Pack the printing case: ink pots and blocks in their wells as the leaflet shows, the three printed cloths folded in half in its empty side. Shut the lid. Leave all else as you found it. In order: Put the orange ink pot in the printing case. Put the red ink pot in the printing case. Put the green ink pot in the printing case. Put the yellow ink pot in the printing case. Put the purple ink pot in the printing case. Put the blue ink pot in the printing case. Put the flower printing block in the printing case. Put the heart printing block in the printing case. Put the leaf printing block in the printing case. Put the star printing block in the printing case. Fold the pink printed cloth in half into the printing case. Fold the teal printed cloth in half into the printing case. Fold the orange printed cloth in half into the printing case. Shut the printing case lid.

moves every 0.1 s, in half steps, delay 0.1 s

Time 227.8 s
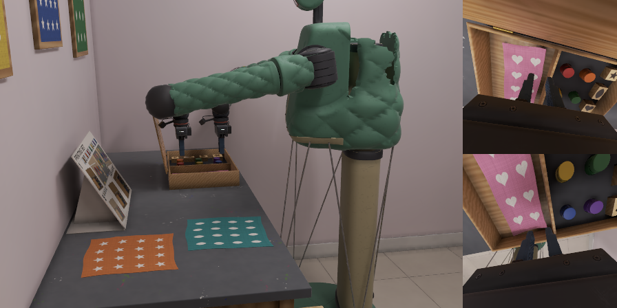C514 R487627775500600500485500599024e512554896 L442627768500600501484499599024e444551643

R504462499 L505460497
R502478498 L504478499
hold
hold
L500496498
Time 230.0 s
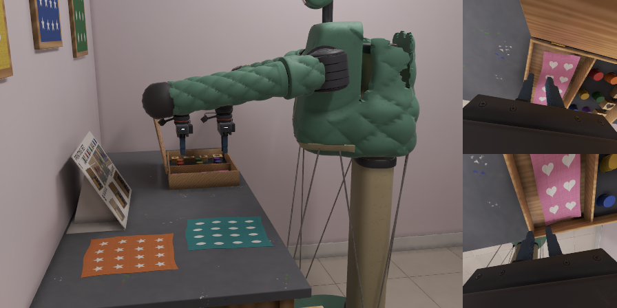C514 R491621742500600500485500599024e514551867 L447621734500600501484499599024e448546613

L502498502 B488553501
B490546501
B491537501
B494525501
B498511501
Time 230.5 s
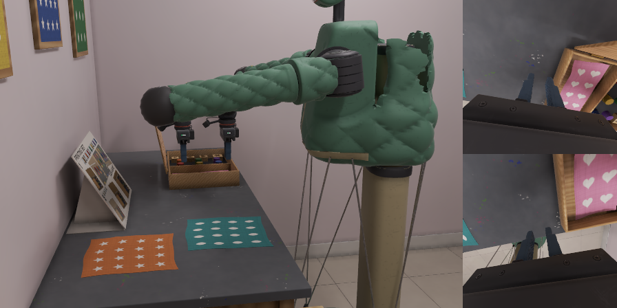C514 R495621716500600500485500599024e519550840 L450621709500600501484499599024e451546586

hold
hold
hold
hold
hold
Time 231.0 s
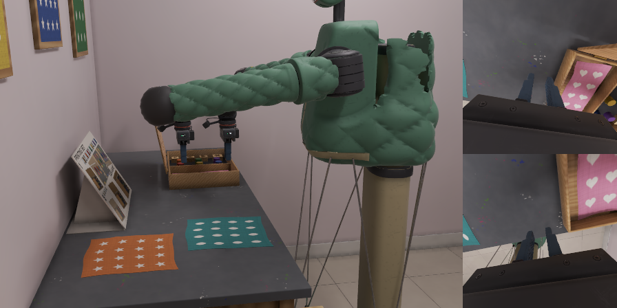C514 R494621716500600499485501599024e518550837 L450621709500600500484500599024e452546583

hold
hold
hold
hold
R504498484 L504498484
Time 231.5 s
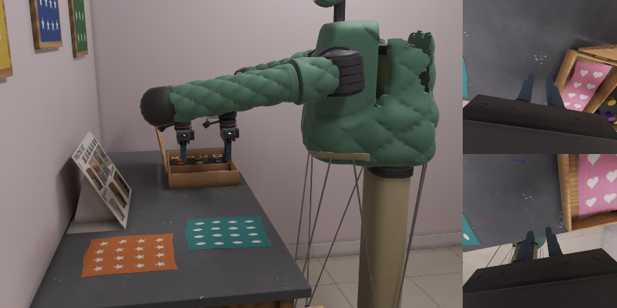C514 R495621715500600500485500599024e518550837 L450621708500600500484500599024e452546583

R507500467500500500504 L507500467500500500504
R510502447 L510502447
R513504435502502500504 L513504435500502500507
R518504420 L513504421
R519506408500502500504e425530420 L517506410500502500505
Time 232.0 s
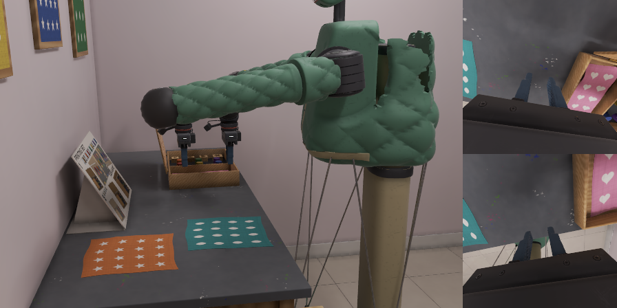C514 R497622703500600500485500599032e509555829 L452622696500600500485500599031e454546573

R520508402e424530412 L518508404
R520508402500502500505e431536407 L518510402500502500504
R520510402e437538404 L518510404
R520510402500502502504e442538401 L520510406498504500505
R520512402e448538398 L520512404
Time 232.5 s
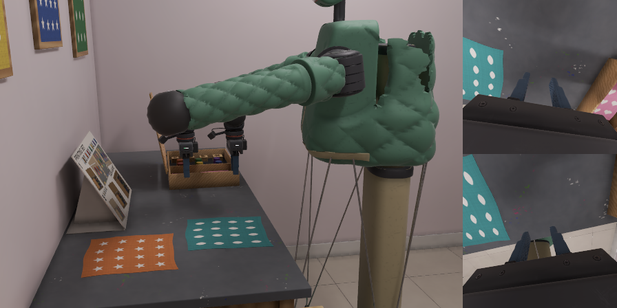C514 R502625676500600500487500599045e488564803 L457625669500600501486499599045e463545549

R522514406e456532403 L519514408500502500500
R522516404498502500500 L519516408500502500500
R522518406 L521518410
R521520410500502500500 L521520414498502500500
R521522412 L522522416e556500431
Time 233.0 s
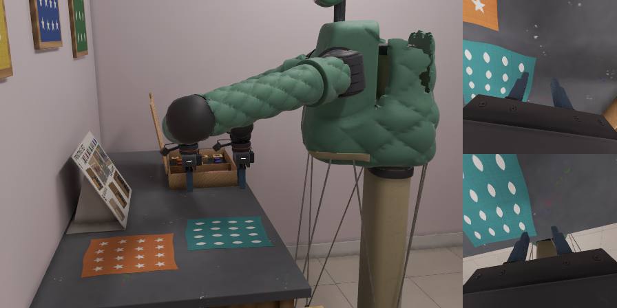C514 R507630650500600500489500599045e476575773 L462630643500600501489499599045e478545524

R523526410498502502500 L522526416500502500500e560496432
R525528413498502502500 L522528420
R525532411e498532405 L522532418498502500500
R524534417500502500500e500528413 L521534424498504500500
R520542432e506530430 L519542438
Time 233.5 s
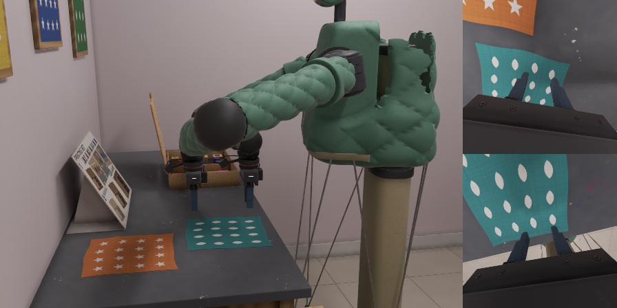C514 R513639625500600501490499600045e473584745 L467639620500600500491500600045e495545506

R513550451498502500500e513532455 L515548456
R507550477 L507550477
R503544492 L503544492
R502536500 L502536500
R504524501 L504524501
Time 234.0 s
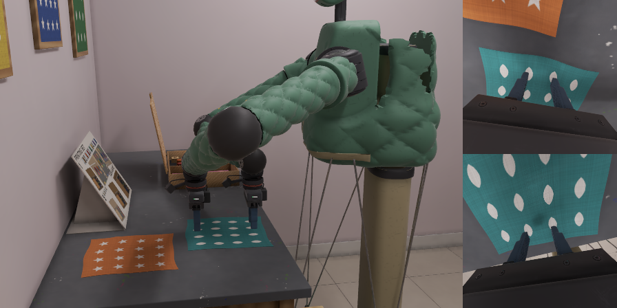C514 R515652615500600500492500600045e476592734 L470652611500600500492500600045e503548500

R502510500 L502510500
L502500500
hold
hold
hold
hold
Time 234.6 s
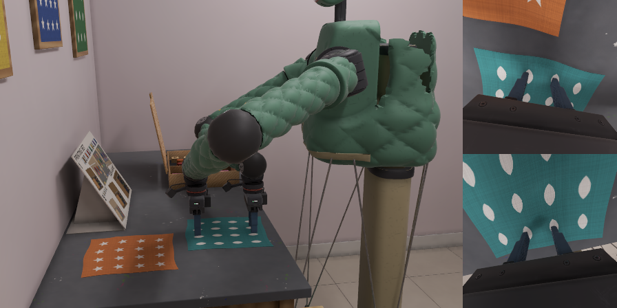C514 R515655615500600500492500600045e477594734 L470655611500600500492500600045e503550501

R502498502 L501498504
R501498504 L501498506
hold
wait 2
L502498500
R502500502 L502500500
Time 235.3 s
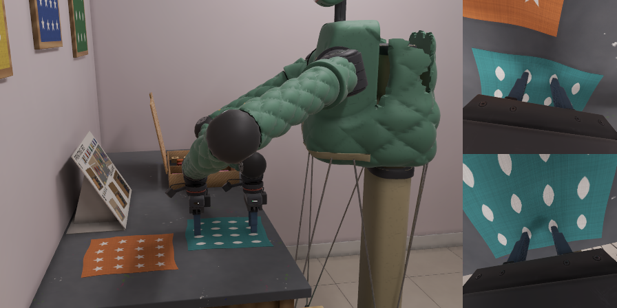C514 R515655615500600500492500600045e477594735 L470655612500600500492500600045e502550501

R502502502 L502502502
R502504502 L502502502
R502504502 L502502502
R502502502 L504502503
R504502501 L504502503
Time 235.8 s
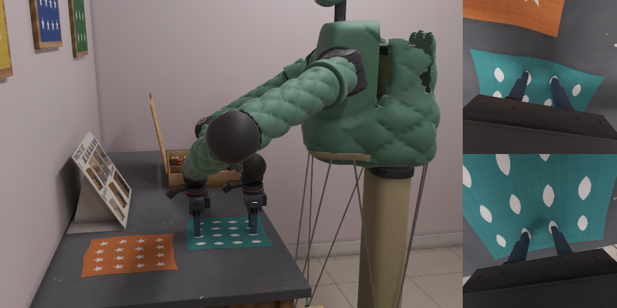C514 R515656616500600500492500600045e477594735 L469656612500600500492500600045e502551501

R504504501 L504502501
R502504502 L502504500
hold
R502504502500500500495 L502502500500500500495
hold
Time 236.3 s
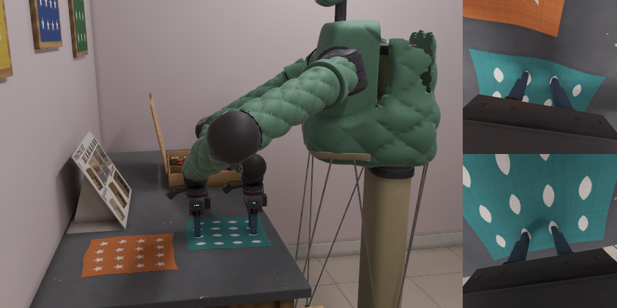C514 R515656615500600500492500600045e477595735 L470656612500600500492500600045e502551501

R502502502 L502502500500500500495
hold
R502502502500500500494 L504502503500500500494
hold
hold
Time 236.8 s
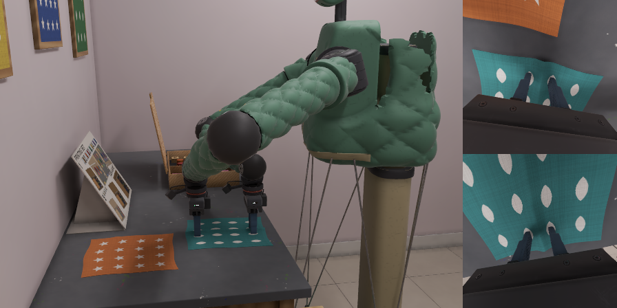C514 R515656615500600500492500600035e477595735 L470656612500600500492500600035e502551501

hold
R502502502500500500495 L502502502500500500494
hold
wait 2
R504502501500500500494 L502502500500500500495
hold
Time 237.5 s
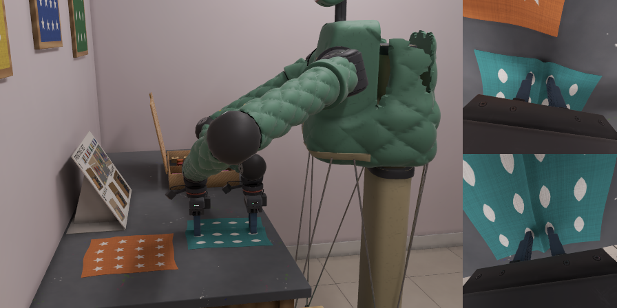C514 R515656615500600500492500600024e477595735 L469656612500600500492500600025e502551501

R502504502
hold
R502502502500500500495 L504502501500500500495
hold
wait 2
R504502503500500502495 L502502502500500500495
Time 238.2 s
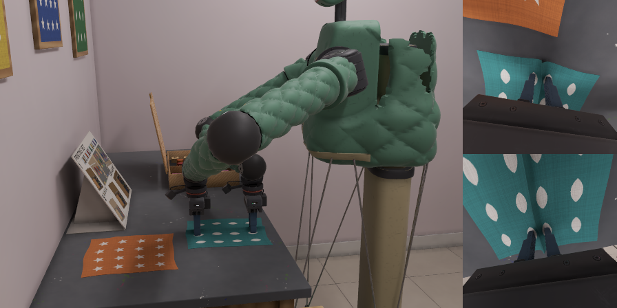C514 R515656615500600500492500600020e477595735 L470656612500600500492500600020e502551501

hold
hold
hold
R502504502500500500495 L504502501500500500494
hold
R502502502
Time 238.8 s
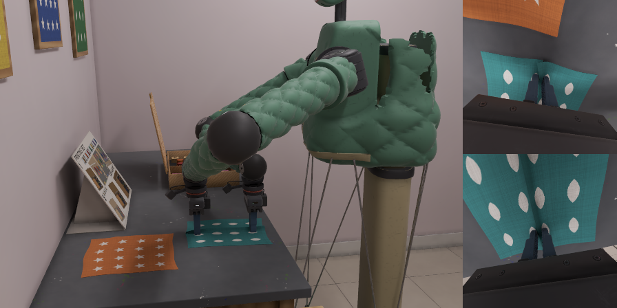C514 R515656615499600500492500600010e477595735 L470656612500600500492500600009e502551501

hold
R502502502500500500497 L502502502500500500497
hold
L504502501500500500505
R502504500
R502504500500500500495 L502504500500500500495
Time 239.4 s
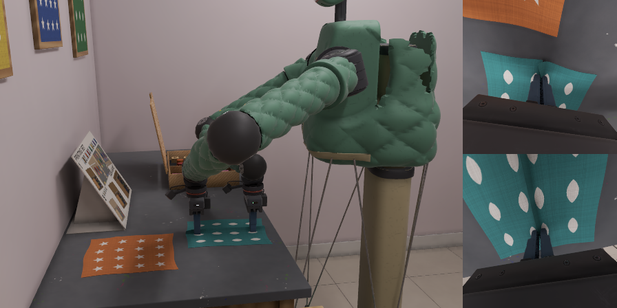C514 R515656615500600500492500600005e477595735 L470656612500600500492500600004e502551501

R502502502 L502502500
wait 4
R502504502
hold
R502502502
L502504500
hold
hold
R502494502 L502494500
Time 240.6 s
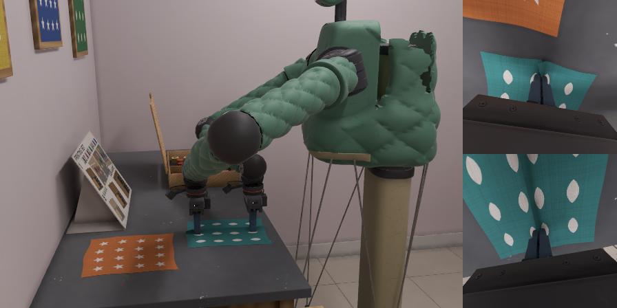C514 R515656615500600500492500600002e477595735 L469656612500600501492499600002e502551501

R502484502 L502484502
R502470502 L501472504
R501458504 L501458504
R501448504 L501448504
R501442504 L501440506
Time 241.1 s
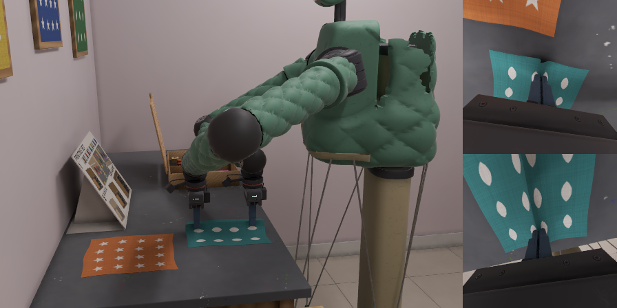C514 R515649616500600500492500600002e476593735 L469650612500600501492499600002e503549500

R501438504e484470496 L501438506
R501438506e482466495 L499438504
R499440506 L499438506
R499436504 L499438506
R501438506 L501440508e496474501
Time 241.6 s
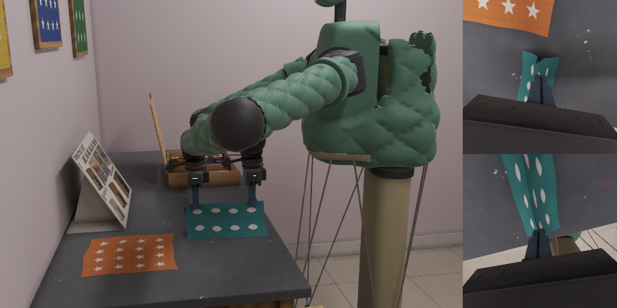C514 R515633617500600500492500600002e472585735 L469633613500600501492499600002e504543498

R498440512 L500438512
R497444524 L497444524
R495452534 L493452533498500500500
R489464545500498500500 L492464543498498500500
R488476555 L489476551
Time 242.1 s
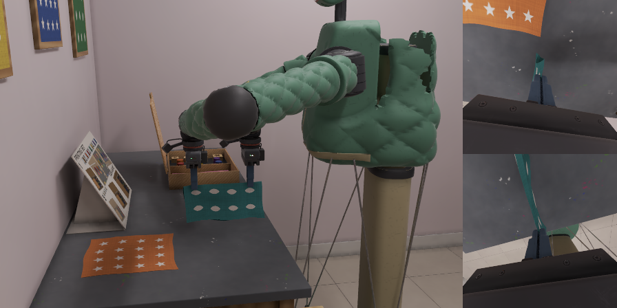C514 R513618623500600499491501600002e470578738 L467619619500600500491500600002e501537500

R487486559502498500500 L488486555500498500500e452498541
R487488559502498500500 L488488557
R490488557500498500500 L490488555500498502500
R490488557500498500500 L490488555
R490490557 L488490555500498500500
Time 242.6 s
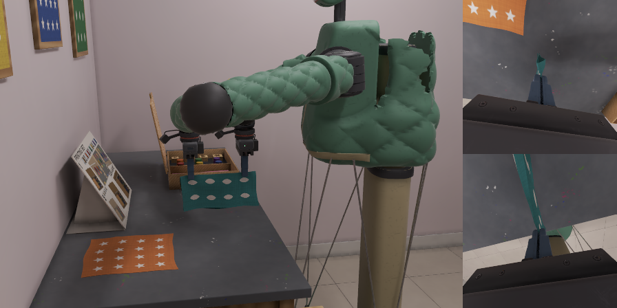C514 R509615638500600500489500599002e470574755 L464615634500600500490500599002e488536512

R487490559502498500500e510478568 L488490555
R487490559 L490490555500498500500
R487490559500498500500 L488490555e460502551
R489490559500496500500 L488490557500498502500e460498551
R487488559 L490488557502496502500
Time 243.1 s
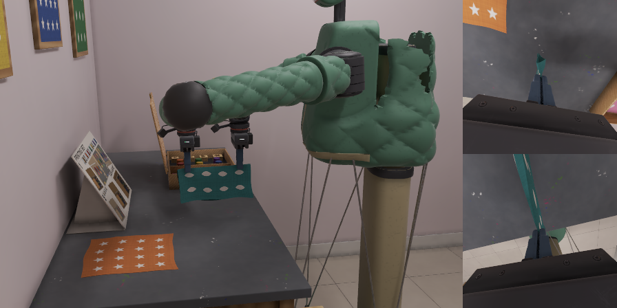C514 R505613654500600500487500599002e474569773 L460613648500600499488501599002e476537525

R489488559 L490488557
R489490559500498500500 L490490555500498500500
R489492559 L490492555
R489492561502498500500 L490492557500498500500
R489492561 L491492559
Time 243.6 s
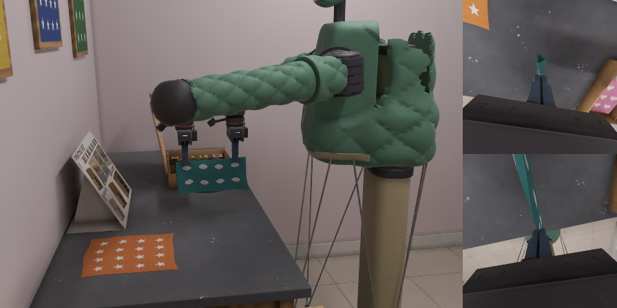C514 R501611670500600500486500599002e481565791 L456611664500600500486500599002e467537539

R491492559500498500500 L491492559
R493492560 L491492559e471498560
R491492559 L491492559
R491494559 L491492559
R494494558e547478563 L494496558
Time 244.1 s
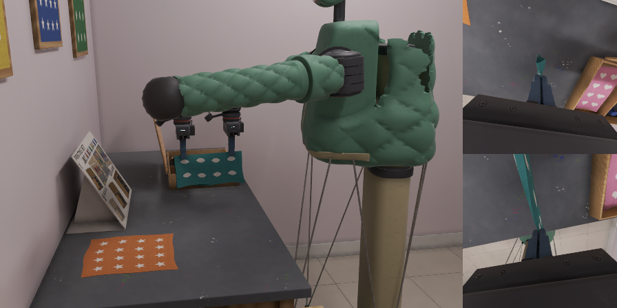C514 R498609687500600500484500599002e492560810 L453610680500600499485501599002e459536555

R494494558 L493496560
R494494558 L494494558
R494496558 L494494556
R492496557 L492496557
R494496558 L494496558
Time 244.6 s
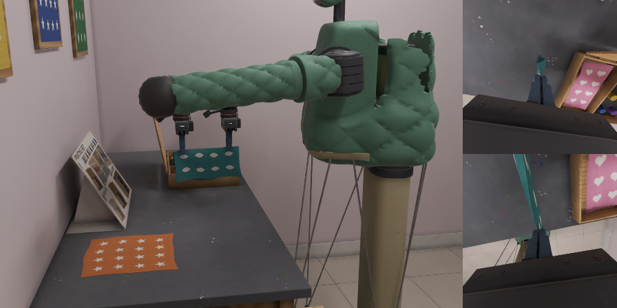C514 R496608704500600500485500599002e506555826 L451609697500600499485501599002e454537571

R494496556 L494496556
R494494556 L494494558
R494494556e556476543 L494494556
R494496556 L496496558
R496496556 L496496558
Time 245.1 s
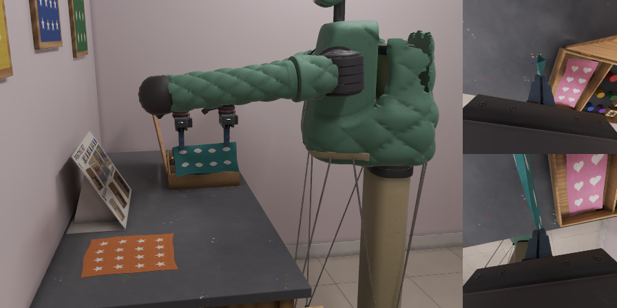C514 R493608720500600500484500599002e522550840 L448609713500600499485501599002e450538587

R496496558 L496496558
R496496558 L496498556
R496498556 L496500556
R496504554 L496504554
R499520538 L499520536
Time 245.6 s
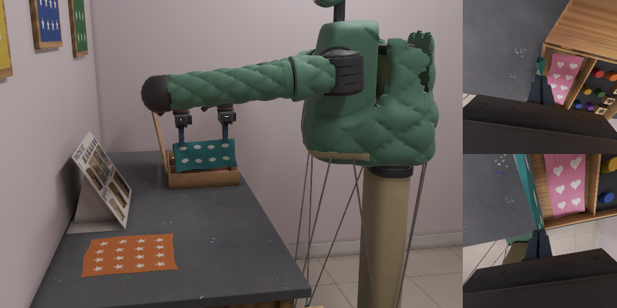C514 R492608737500600500484500599002e540545850 L447609730500600499485501599002e449539603

R500534516 L500534516
R500538502 L499538504
R500534498 L500534498
R502528498e498506498 L503528496
R502522498 L502522498
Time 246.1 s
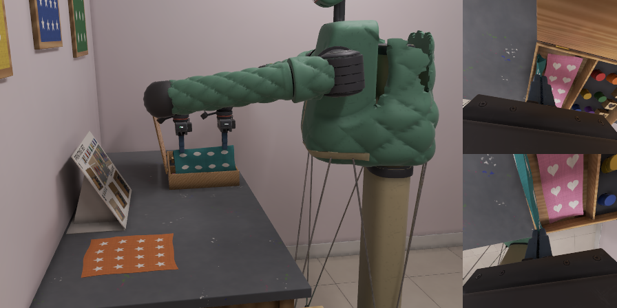C514 R491617741500600500484500599002e546548852 L446619734500600500485500599002e449544609

R502514498 L502516498
R502510498 L502510498500498500500
R502504498 L502502498
hold
hold
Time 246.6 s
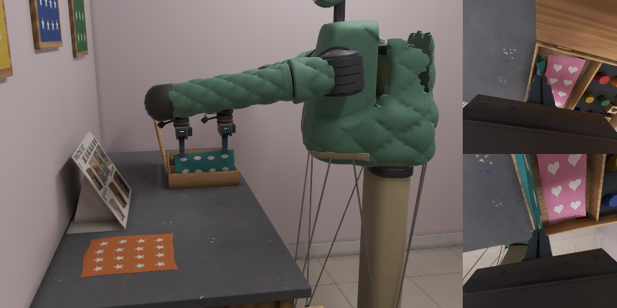C514 R491621741500600500485500599002e546549852 L446622734500600500484500599002e450547609

hold
hold
hold
R501496494 L503496494
hold
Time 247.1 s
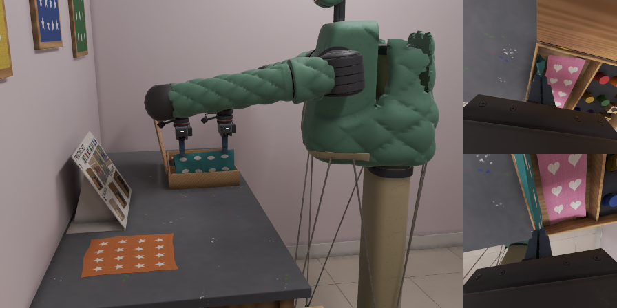C514 R491621741500600500485500599002e546549852 L446622734500600500484500599002e450547609

hold
hold
hold
hold
hold
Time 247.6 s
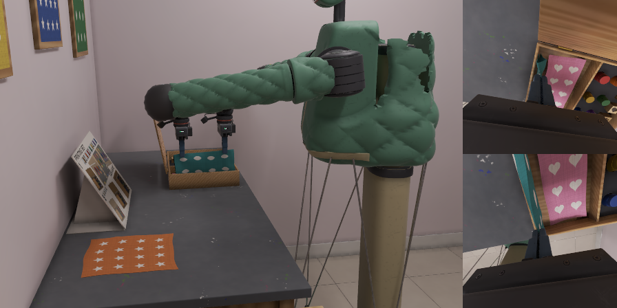C514 R491621740500600500485500599002e545549852 L446622733500600500484500599002e450547609

hold
hold
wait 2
R502502500 L500502500
R502508502 L498506502
R499514508 L497510508
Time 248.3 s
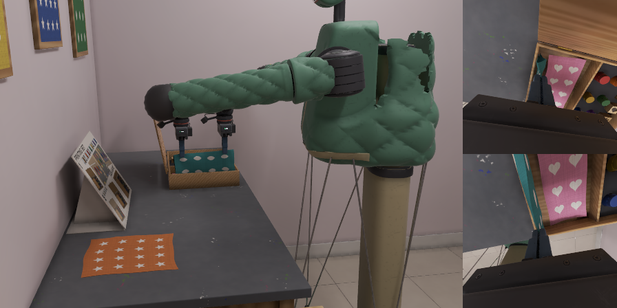C514 R491621741500600500485500599002e545549852 L446623734500600500484500599002e450547609

R498518512 L496512512
R498520514 L498514514
R498518516498500500500 L498514516
R499516518 L497516518
R499516518 L497514518
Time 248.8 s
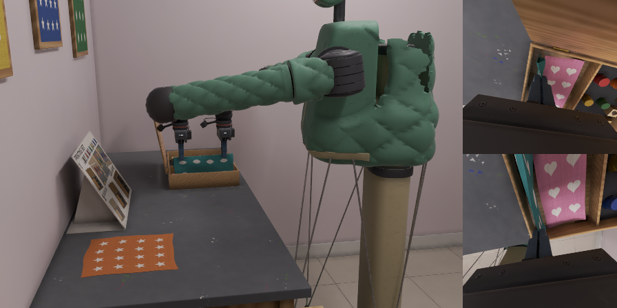C514 R490627744500600500485500599002e549550853 L445627737500600499485501599002e450550613

R499516518 L499514518
R499516520 L497514520
R499514520 L497514520
R497514520 L497514520
R499514520 L499514520
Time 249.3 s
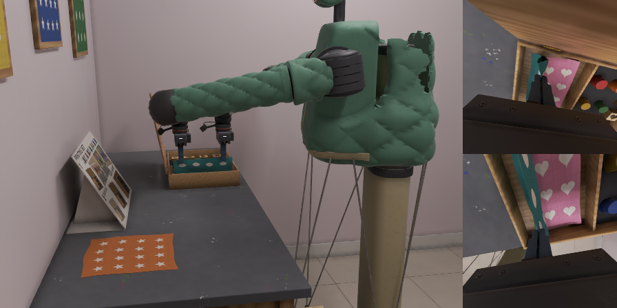C514 R489632750500600499485501599002e554550855 L444632743500600499484501599002e451552619

R499514520 L499516520
R499514520 L499516518
R499516518 L499514518
R499516518 L497514520
R499514518 L497514518
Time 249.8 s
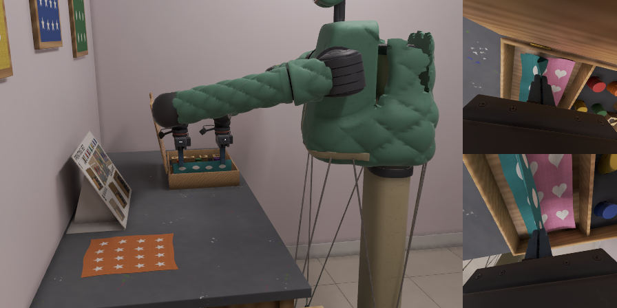C514 R488637756500600499485501599002e558550856 L443637749500600499484501599002e452555625

R497514518 L497514518
R497516518 L499514518
R499516518 L499516518
R499516518 L499516518
R499516518e500496500 L497516518
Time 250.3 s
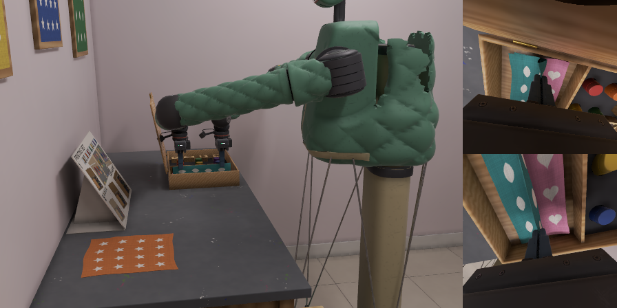C514 R487642762500600499485501599002e561550857 L442642755500600499484501599002e454559632

R499516518 L497516518
R500516516 L498516516
R500518516 L500516516
R500516514 L500516512
R501512510 L501514508
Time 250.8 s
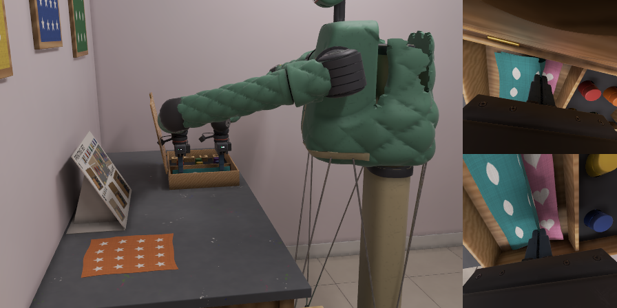C514 R486648767500600499485501599002e563549858 L441648760500600500484500599002e456562638

R501508506 L499510506
R502504502 L499504504
R502502500
hold
hold
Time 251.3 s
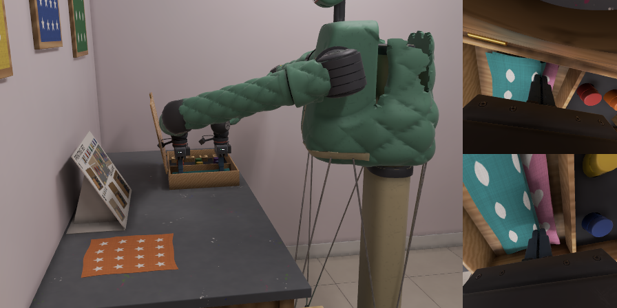C514 R486651769500600499485501599002e564549858 L441651762500600500484501599002e457563640

hold
R502494498502500500510 L502496500500500500510
R500494500 L502494502
R500494502 L502492502502500500500
R501494504500498498506 L502492502502500500507
R502492502 L502494502
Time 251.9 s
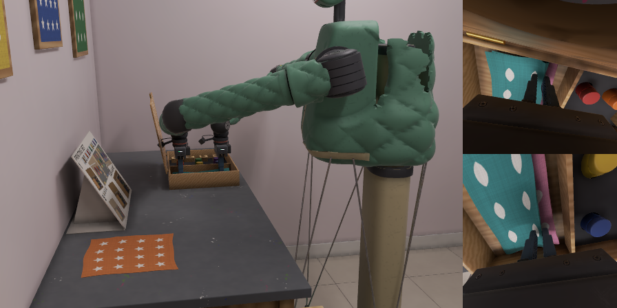C514 R486650770500600500485500599012e564549858 L441650763500600500485500599012e457563641

R500492502500500500506 L502494502500500500506
R500494502 L500494502
R500492502 L500492502
R502486500 L502486500
R502478498 L504478499
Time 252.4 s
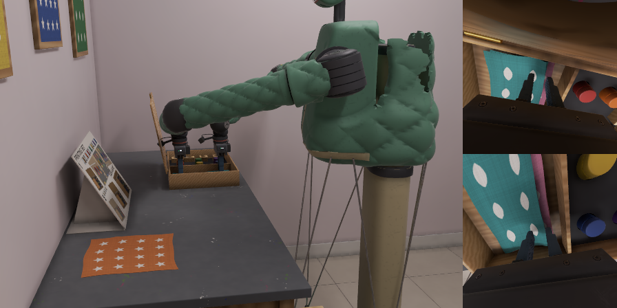C514 R486649771501600500484500599024e565549858 L440649764500600500485500599024e458563642

R503470496 L505468497
R505462497 L505462497
R504454499 L506454499
R504448499502500500500 L506446499
R504442499 L506440499
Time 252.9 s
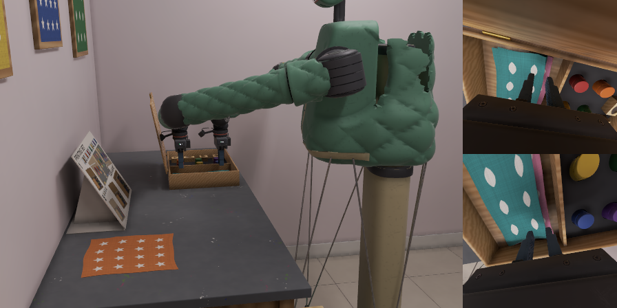C514 R486641771500600500484500599024e567546859 L441641764500600500485500599024e456558641

R504438499 L508438499
R505440497 L508438499
R505444497 L508444499
R504452499 L506452499
R504462499 L504462499
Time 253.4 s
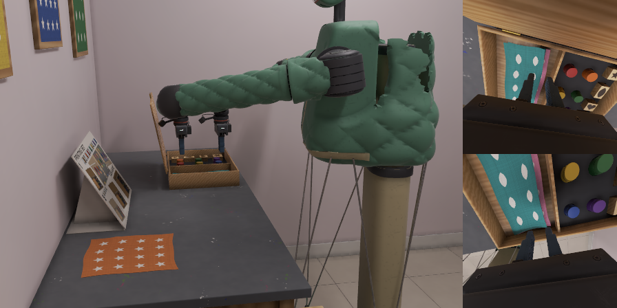C514 R487625771500600501484499599024e570541860 L443625764500600500485500599024e454550639

R502478498 L502478498
R502492498 L503490496
hold
hold
R503496482e482500497 L502498484
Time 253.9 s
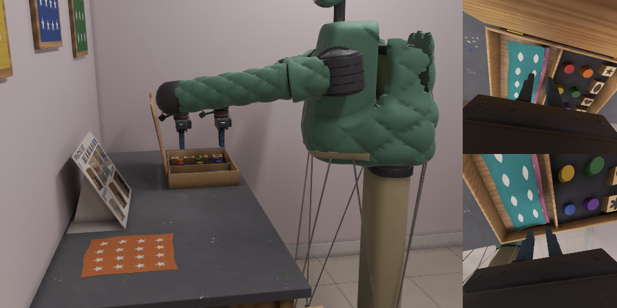C514 R487620771500600501484499599024e572540861 L443621764500600500484500599024e454547639

R505498466500500500504e469504493 L505498468502500502504
R505498448 L505498448
R507498434500500500508 L507498434500500500508
R510498417 L508498416
R512498407500500500503 L510498406500500500503
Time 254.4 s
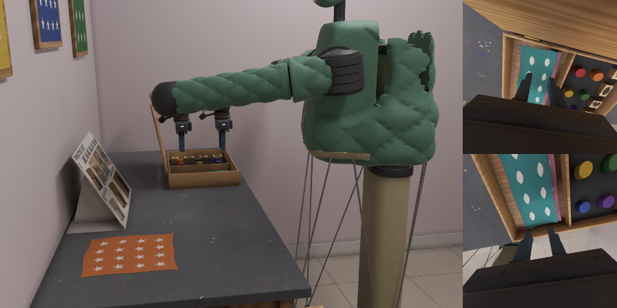C514 R488621759500600501484499599032e563542859 L444621752499600501484499599032e451547628

R512500403e414528469 L510500402
R513500399500500500503 L510500400498500500504
R513500399 L511500398
R511498398498500500504 L509500398500500498503
R508500400e407534444 L507500398
